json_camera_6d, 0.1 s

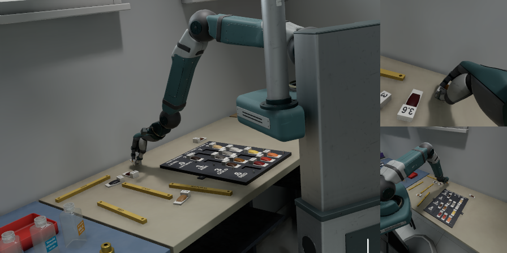R -205 123 1687, -29 93 21, -55 -34 76, 5, tips 15 33 124, 15 62 125, 6 44 68. Base. Camera 582, -11 -96 -26
{"arm": {"position": [-0.205, 0.123, 1.687], "rotation": [-0.783, -0.112, -0.612, -0.548, -0.341, 0.764], "gripper": 0.005, "thumb": [0.015, 0.033, 0.124], "index": [0.015, 0.062, 0.125], "middle": [0.006, 0.044, 0.068]}, "base": [0.000, 0.000, 0.000]}

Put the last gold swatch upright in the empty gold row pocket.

{"arm": {"position": [-0.177, 0.097, 1.692], "rotation": [-0.780, 0.002, -0.625, -0.599, -0.291, 0.746], "gripper": 0.000, "thumb": [0.016, 0.038, 0.123], "index": [0.016, 0.056, 0.124], "middle": [0.006, 0.044, 0.065]}, "base": [0.000, 0.000, 0.000]}
